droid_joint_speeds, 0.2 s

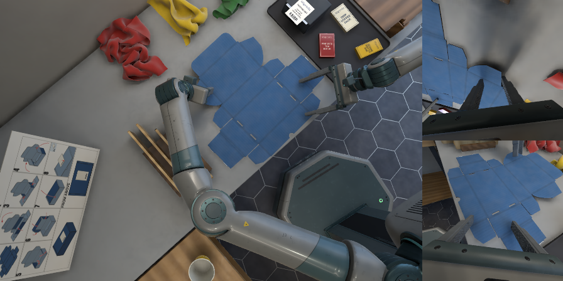R joints 75 33 -98 119 52 -46 29, 541 34 779, 25 59 -77, 92 -39 0, 110. L joints 86 43 -102 61 119 -64 139, 756 334 801, 11 -42 -90, 78 60 -19, 52. Torso joints 627. Base. Camera 492 464 1858, 9 -6 -99, -52 -85 0

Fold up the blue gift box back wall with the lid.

[0.00, 0.00, 0.00, 0.00, 0.00, 0.00, 0.00, 0.14, -0.02, 0.08, 0.16, -0.01, 0.17, -0.22, -0.36, 0.61, -0.001, 0.000, 0.000, 0.00]
